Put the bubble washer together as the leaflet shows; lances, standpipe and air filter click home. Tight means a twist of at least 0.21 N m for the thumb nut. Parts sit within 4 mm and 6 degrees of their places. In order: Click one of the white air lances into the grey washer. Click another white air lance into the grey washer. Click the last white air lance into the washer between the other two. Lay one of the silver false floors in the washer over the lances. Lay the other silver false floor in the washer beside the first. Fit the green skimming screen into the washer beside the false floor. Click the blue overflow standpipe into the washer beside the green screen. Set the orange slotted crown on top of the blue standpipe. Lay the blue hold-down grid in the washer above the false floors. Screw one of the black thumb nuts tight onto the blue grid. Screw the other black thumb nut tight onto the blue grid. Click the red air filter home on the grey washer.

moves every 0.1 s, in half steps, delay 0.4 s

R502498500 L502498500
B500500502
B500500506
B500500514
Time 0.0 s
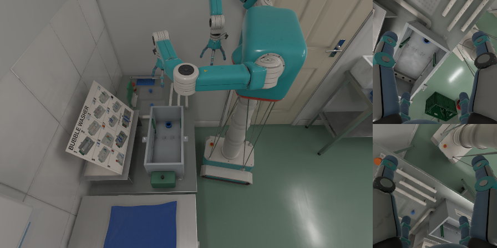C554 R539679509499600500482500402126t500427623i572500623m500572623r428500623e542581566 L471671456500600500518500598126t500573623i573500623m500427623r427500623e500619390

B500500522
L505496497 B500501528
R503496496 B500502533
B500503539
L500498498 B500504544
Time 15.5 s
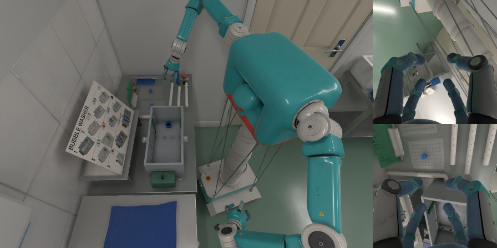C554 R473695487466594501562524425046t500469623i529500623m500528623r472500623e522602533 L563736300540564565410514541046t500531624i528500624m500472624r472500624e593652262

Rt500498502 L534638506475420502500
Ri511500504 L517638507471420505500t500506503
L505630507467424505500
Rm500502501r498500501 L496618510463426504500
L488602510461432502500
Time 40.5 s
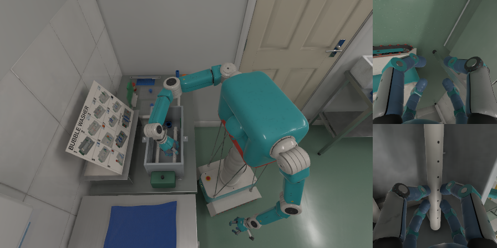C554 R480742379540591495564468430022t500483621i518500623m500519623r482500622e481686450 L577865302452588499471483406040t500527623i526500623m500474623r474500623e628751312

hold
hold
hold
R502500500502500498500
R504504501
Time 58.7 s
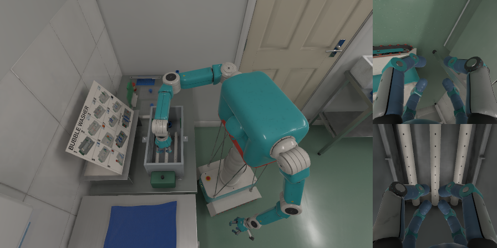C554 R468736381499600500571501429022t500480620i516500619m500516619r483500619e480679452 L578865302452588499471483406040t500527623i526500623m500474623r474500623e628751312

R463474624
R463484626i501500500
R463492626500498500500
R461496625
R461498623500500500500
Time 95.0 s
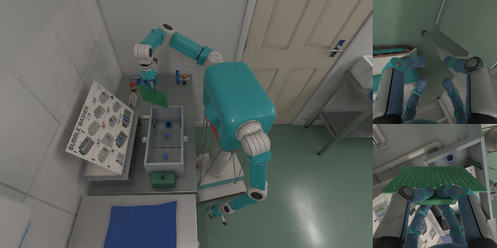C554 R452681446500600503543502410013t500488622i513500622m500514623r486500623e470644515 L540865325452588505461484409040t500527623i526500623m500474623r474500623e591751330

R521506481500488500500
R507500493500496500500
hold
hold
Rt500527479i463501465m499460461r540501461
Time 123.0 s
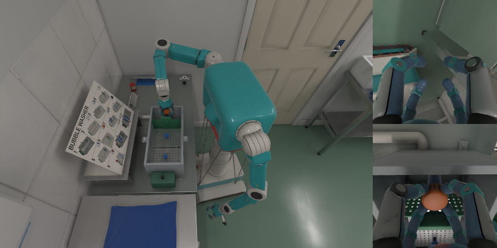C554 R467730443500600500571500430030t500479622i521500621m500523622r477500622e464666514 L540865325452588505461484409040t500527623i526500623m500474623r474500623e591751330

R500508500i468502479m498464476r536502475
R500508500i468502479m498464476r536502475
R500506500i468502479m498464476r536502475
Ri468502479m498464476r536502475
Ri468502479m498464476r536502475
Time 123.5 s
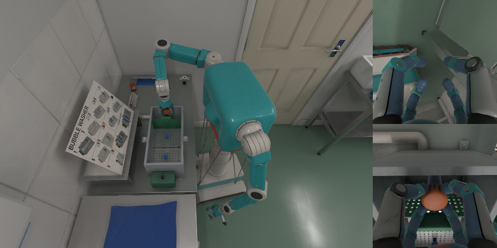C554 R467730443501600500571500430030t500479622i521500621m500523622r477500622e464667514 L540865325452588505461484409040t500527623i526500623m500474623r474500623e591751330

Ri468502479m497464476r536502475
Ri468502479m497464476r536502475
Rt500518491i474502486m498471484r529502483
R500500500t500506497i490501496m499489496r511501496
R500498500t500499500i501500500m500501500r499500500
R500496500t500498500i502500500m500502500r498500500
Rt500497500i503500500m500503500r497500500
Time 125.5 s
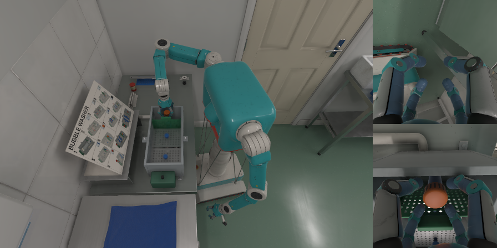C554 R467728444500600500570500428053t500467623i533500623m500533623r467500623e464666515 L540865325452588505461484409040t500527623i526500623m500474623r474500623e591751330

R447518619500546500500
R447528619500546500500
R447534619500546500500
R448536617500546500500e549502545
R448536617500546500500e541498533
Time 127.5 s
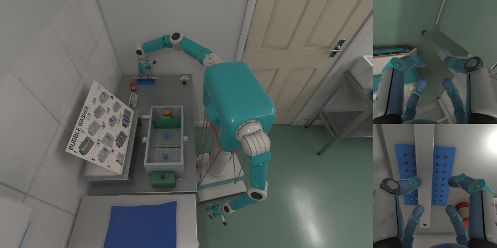C554 R417750560500600499432500427055t500466623i534500623m500535623r466500623e485676549 L540865325452588505461484409040t500527623i526500623m500474623r474500623e591751330

hold
R500502498
R500516498500500498500
R500534498
R500538498
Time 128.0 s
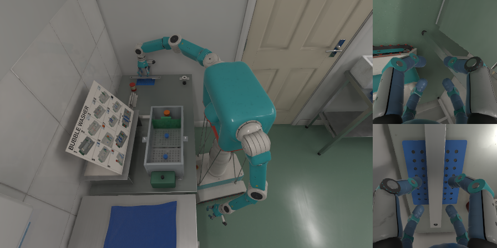C554 R416751563499600500428499430055t500466623i534500623m500535623r466500623e484678547 L540865325452588505461484409040t500527623i526500623m500474623r474500623e591751330

R502532500
R502518500
hold
hold
hold
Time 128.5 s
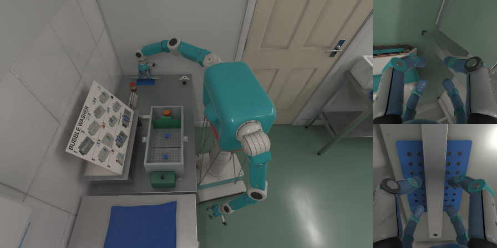C554 R416757563500600500428500430055t500466623i534500623m500535623r466500623e482682545 L540865325452588505461484409040t500527623i526500623m500474623r474500623e591751330

Rt500508500i492500500m500492500r508500500
R500498498502498500500t500512500i488500500m500488500r512500500
Rt500512500i488500500m500488500r512500500
Rt500509500i488500500m500488500r512500500
Rt500507497i490500496m500490496r510500496
Rt500520489i473500484m500472484r528500484
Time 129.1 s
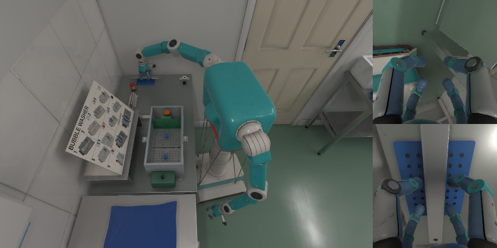C554 R416760563500600500429500430049t500469623i531500623m500532623r469500623e482684545 L540865325452588505461484409040t500527623i526500623m500474623r474500623e591751330

R502494500t500531480i460500470m500460469r541500469
R503462496t500532478i458500467m500458467r542500466
R506426487t500531479i459500469m500459468r541500468
R516394468t500530480m500460469
R525384445r540500469e543422534
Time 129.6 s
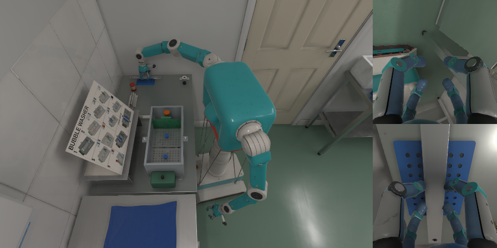C554 R416760563500600501429501429037t500475623i525500623m500525623r475500624e482683545 L540865325452588505461484409040t500527623i526500623m500474623r474500623e591751330

R534396419e542426527
R542420394498500500500e537444520
R549440380e526460513
R551452379
R551456377
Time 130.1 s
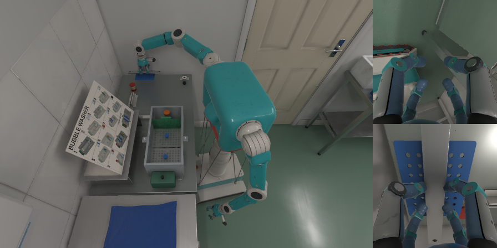C554 R419738554500600501429500430034t500476622i524500622m500524622r476500622e489670551 L540865325452588505461484409040t500527623i526500623m500474623r474500623e591751330

R552456375
R551458377
R549458376500498498500
R549456376e465486470
R551458377e458484460
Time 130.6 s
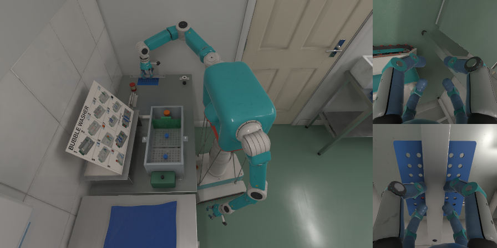C554 R432725522499600500429500430034t500476622i524500622m500524622r476500622e495660554 L540865325452588505461484409040t500527623i526500623m500474623r474500623e591751330

R551458377e453486454
R551460379e447486442
R549466376e443488432
R552470375e441486417
R554476373e443486407
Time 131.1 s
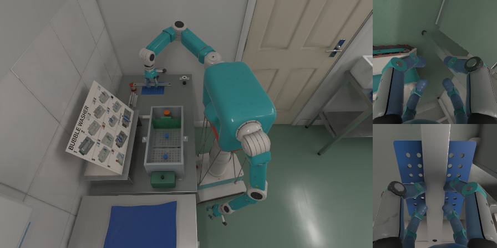C554 R443716491499600501429500429034t500476622i524500622m500524622r476500622e488656548 L540865325452588505461484409040t500527623i526500623m500474623r474500623e591751330

R552478373e448484398
R552482375e454488387
R552486375e463488380
R552486373500498500500e475484374
R551488377
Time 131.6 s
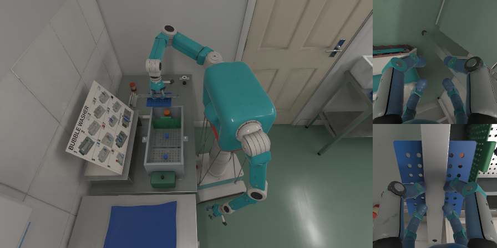C554 R458708454499600500429499429034t500476622i524500622m500524622r476500622e472652527 L540865325452588505461484409040t500527623i526500623m500474623r474500623e591751330

R545498390
R538510407
R527520434498500502500
R519524457
R510514479
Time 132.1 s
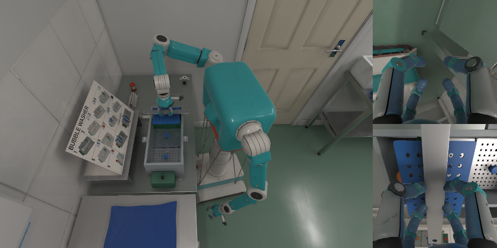C554 R471705420499600500430499429034t500476622i524500622m500524622r476500622e464649494 L540865325452588505461484409040t500527623i526500623m500474623r474500623e591751330

R503502494
hold
hold
R485508479
R471520455
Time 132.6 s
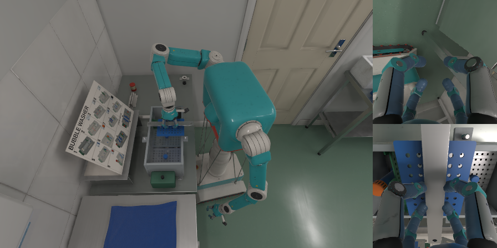C554 R476711406498600500430498429034t500476622i524500622m500524622r476500622e464651477 L540865325452588505461484409040t500527623i526500623m500474623r474500623e591751330

R465530443
R466530448
R479530466
R490526484
R497518495
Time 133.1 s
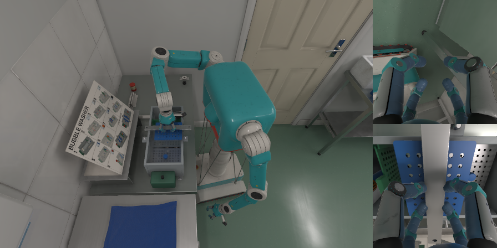C554 R472714400498600500430499429034t500476622i524500622m500524622r476500622e464654473 L540865325452588505461484409040t500527623i526500623m500474623r474500623e591751330

R500510498
R502506500e500500500
R502504500e500500498
hold
hold
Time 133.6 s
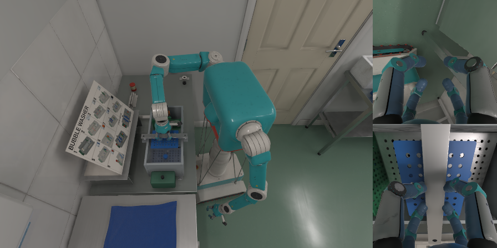C554 R467722394498600500430498429034t500476622i524500622m500524622r476500622e465660465 L540865325452588505461484409040t500527623i526500623m500474623r474500623e591751330

hold
R502504500
R502514500
R502516500
R502510500
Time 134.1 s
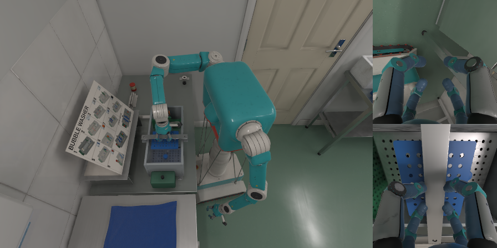C554 R467724393498600500430498429034t500476622i524500622m500524622r476500622e465661465 L540865325452588505461484409040t500527623i526500623m500474623r474500623e591751330

R502506500
R502502502
hold
R500498500
hold
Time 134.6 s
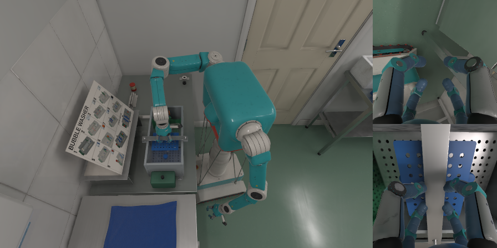C554 R467727393498600500430498429034t500476622i524500622m500524622r476500622e465663465 L540865325452588505461484409040t500527623i526500623m500474623r474500623e591751330

hold
Rt500516492i476499488m501476488r524499488
R500496500t500500501i499500500m500499500r501500500
R502494500t500499500i501500500m500501500r499500500
Rt500498500i502500500m500502500r498500500
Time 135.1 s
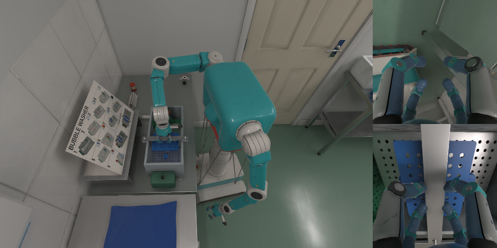C554 R467728393498600500430498429034t500476622i524500622m500524622r476500622e465663465 L540865325452588505461484409040t500527623i526500623m500474623r474500623e591751330

Rt500498499i502500499m500502499r498500499
R500494500t500494500i506500500m500507500r493500500
Rt500492500i507500500m500508500r492500500
Ri507500500
R502498502t500497500i503500500m500503500r497500500
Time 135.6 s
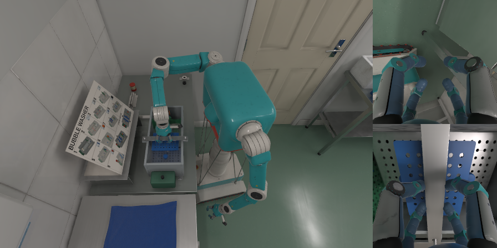C554 R467728393498600500430498429040t500473623i527500623m500527623r473500623e465663465 L540865325452588505461484409040t500527623i526500623m500474623r474500623e591751330

hold
R500494502t500503500i496500500m500496500r504500500
R494470513500496498500t500504500m500495500
R484446532500492498500t500504500i496500500r505500500
R467448565500484500500t500504500i496500500m500496500r504500500e489466567
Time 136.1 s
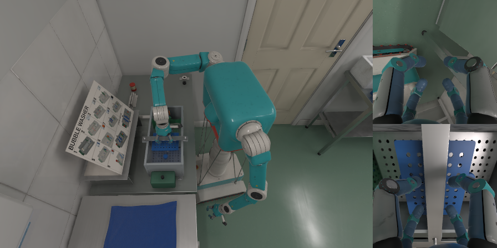C554 R467727394498600500430498429056t500465623i535500623m500535623r465500623e465663465 L540865325452588505461484409040t500527623i526500623m500474623r474500623e591751330

R450464595500476500500t500508498i489500497m500489497r512500497
R439478611500472500500t500502500i498500500m500499500r501500500
R438490615500470500500t500507498i489500497m500489497r511500497
R442494618500470500500t500497502i504500502m500504502r496500502
R447498619500470500500t500497501r496500501e511500605
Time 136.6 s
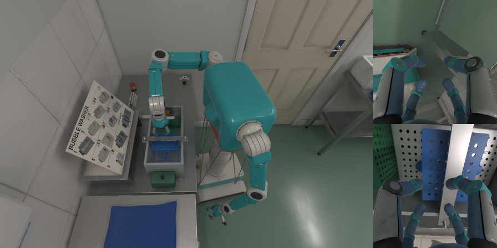C554 R462718404498600500436499423046t500470623i530500623m500530623r471500623e463658473 L540865325452588505461484409040t500527623i526500623m500474623r474500623e591751330

R453500622500468500500i506500502m500506502
R457504623502466502500
R465510624502466502500
R475514626500466500500
R487522628500464500500e551502596
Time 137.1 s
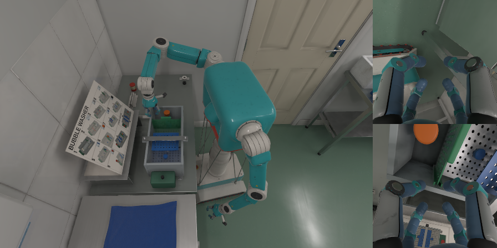C554 R446717436499600499460499408041t500472623i527500623m500527623r473500623e462658503 L540865325452588505461484409040t500527623i526500623m500474623r474500623e591751330

R499530628502464500500e558500591
R514536622502464500500
R524542620500466500500
R537544618500466500500
R548544614502466502500
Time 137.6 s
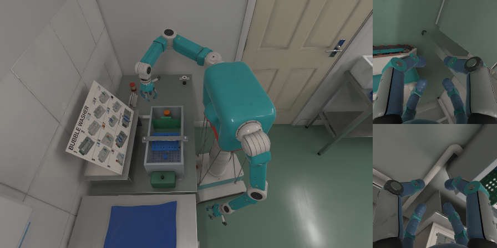C554 R440721467499600499488499401044t500471623i528500623m500528623r471500623e473660531 L540865325452588505461484409040t500527623i526500623m500474623r474500623e591751330

R559544607502466502500
R566542602500468500500
R574542600500468500500
R579540596500468500500
R584538591500470500500
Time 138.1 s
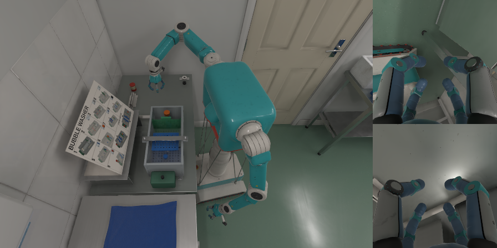C554 R448732499499600500521500402044t500471623i528500623m500528623r471500623e493661553 L540865325452588505461484409040t500527623i526500623m500474623r474500623e591751329

R587538588502472500500
R591538586502472500500
R590536582500472500500
R581534572500476500500e557474497
R569532560500480500500
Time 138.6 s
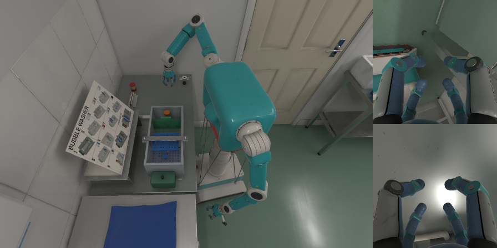C554 R468744526500600500549500413044t500471623i528500623m500528623r471500623e518655564 L540865325452588505461484409040t500527623i526500623m500474623r474500623e591751329

R551526545500486500500
R539520533502490500500
R519510517502494500500
hold
R500498500
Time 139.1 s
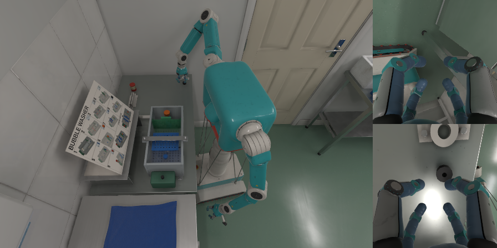C554 R492755547500600500569500427044t500471623i528500623m500528623r471500623e536646564 L541865325452588505461484409040t500527623i526500623m500474623r474500623e591751330

hold
R500500500
R498516502498500500500
R495532503
R496536501
R500530500
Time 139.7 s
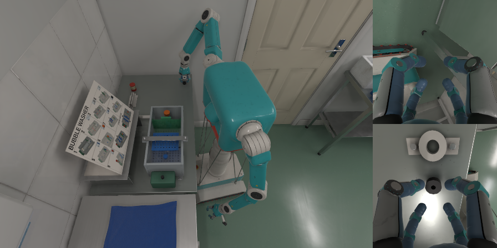C554 R496757551500600501571500430044t500471623i528500623m500528623r471500623e537645563 L540865325452588505461484409040t500527623i526500623m500474623r474500623e591751330

R502516500
hold
hold
hold
Rt500508500i492500500m500491500r508500500
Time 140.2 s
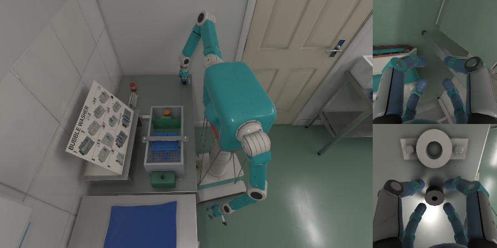C554 R496765551500600500571500430044t500471623i528500623m500528623r471500623e531649564 L540865325452588505461484409040t500527623i526500623m500474623r474500623e591751330

Rt500512500i488500500m500487500r511500500
Rt500512500i488500500r512500500
Rt500505500i494500500m500494499r505500500
Rt500501499i498500499m500496498
Rt500513493i482500490m500479489r518500490
Rt500523485i469500478m500467477r532500478
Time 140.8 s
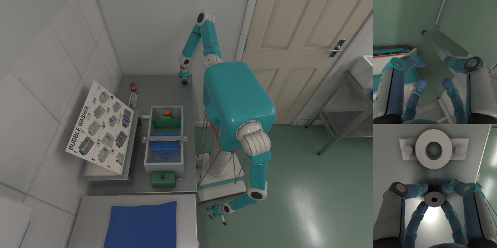C554 R496765551500600500571500430028t500479623i521500623m500521624r478500623e531650564 L540865325452588505461484409040t500527623i526500623m500474623r474500623e591751330

Rt500528481i463500471m500461469r538500470
R493484493500496500500t500530479i461500467m500459465r539500467
R481458479500492500500t500530479i461500467m500459464r540500467
R461440455500484500500t500530478r540500466
R443436430500474500500
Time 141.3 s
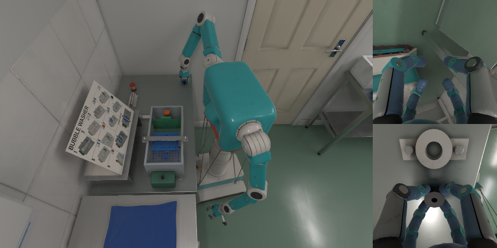C554 R496765551500600500571500430023t500482622i517500622m500518623r481500622e531650564 L540865325452588505461484409040t500527623i526500623m500474623r474500623e591751330

R428442411500468500500
R423446402500464500500
R426448400500464500500
R428450401498464500500
R430450399498464500500
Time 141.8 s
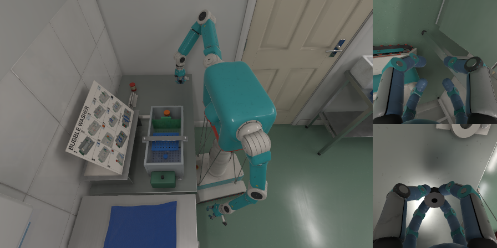C554 R486753539500600500581500441022t500482622i517500622m500518623r482500622e532648564 L540865325452588505461484409040t500527623i526500623m500474623r474500623e591751330

R432448395500464500500
R437448394500464500500e400520457
R441448391500464500500
R446448389500464502500
R452448388498464502500
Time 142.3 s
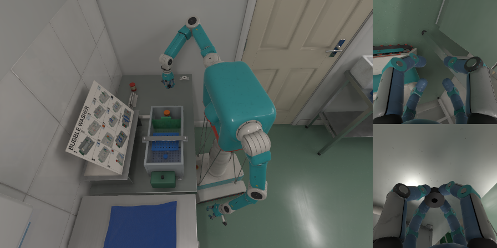C554 R467741515501600499595499468022t500482622i517500622m500518623r482500622e512657562 L540865325452588505461484409040t500527623i526500623m500474623r474500623e591751330

R456448385498464500500
R461450382500462500500
R466456377500462502500e426494398
R473462374498462502500
R477468372498462500500
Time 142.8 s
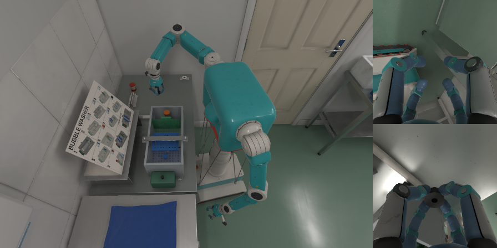C554 R450726482501600499600499505022t500482622i517500622m500518623r482500622e486661547 L540865325452588505461484409040t500527623i526500623m500474623r474500623e591751329

R481474371498462500500
R487478370500462502500
R492478369500462502500e477496374
R496478367498464502500e489490372
R498478368498464502500
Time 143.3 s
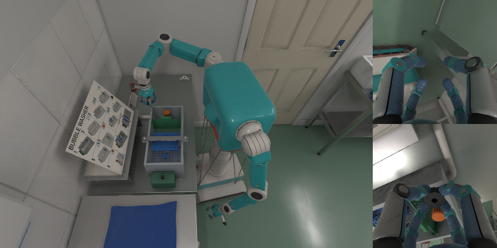C554 R441716448502600499592499540022t500482622i517500622m500518623r482500622e466661519 L540865325452588505461484409040t500527623i526500623m500474623r474500623e591751330

R501482376498466502500
R502484391498470502500
R502486413498476502500
R503488434498482502500
R501490460500488502500
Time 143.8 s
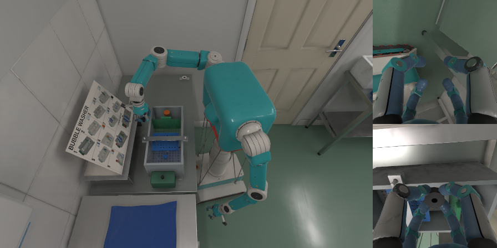C554 R439712416502600499575499566022t500482622i517500622m500518623r482500622e461660484 L540865325452588505461484409040t500527623i526500623m500474623r474500623e591751329

R501494484
hold
hold
R498524500
R498550500502502500500e497522495
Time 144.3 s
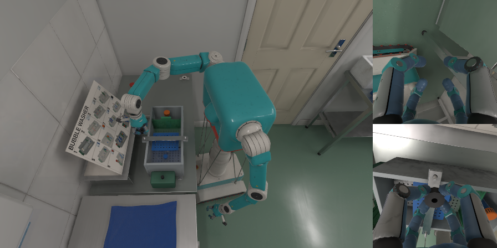C554 R439709394501600499559500581022t500482622i517500622m500518623r482500622e467661461 L540865325452588505461484409040t500527623i526500623m500474623r474500623e591751329

R500554500e497524495
R500538500e498516502
R502524500e498512502
R502512500e498510500
R502508500
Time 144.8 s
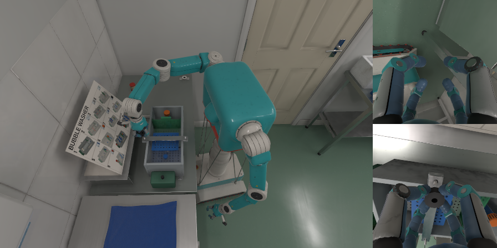C554 R438716394501600500560499580022t500482622i517500622m500518623r482500622e467663460 L540865325452588505461484409040t500527623i526500623m500474623r474500623e591751329

R500508500t500529479m499459463
hold
hold
hold
R500500500
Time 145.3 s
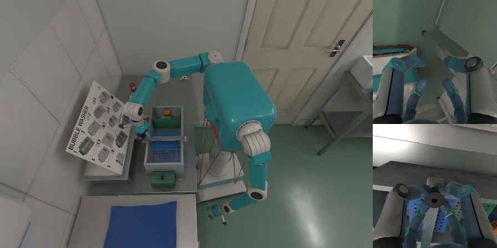C554 R439721394501600500560500580022t500482622i517500622m500518623r482500622e466666460 L540865325452588505461484409040t500527623i526500623m500474623r474500623e591751330

R500504500
R500506500
R500504500
hold
R498500500
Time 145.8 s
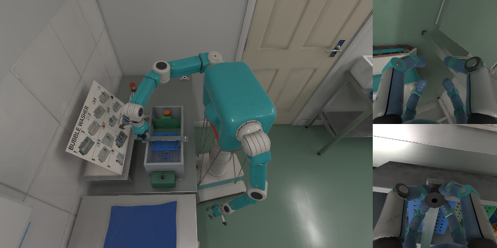C554 R439722394501600500560499580022t500482622i517500622m500518623r482500622e466667460 L540865325452588505461484409040t500527623i526500623m500474623r474500623e591751330

hold
hold
R498500500502524500500t500529480i462500469m499459465r539500467
R498500500502550500500t500528480i463500470m499460465r538500468
R498500500502578500500t500528481i463500471m499460466r538500469
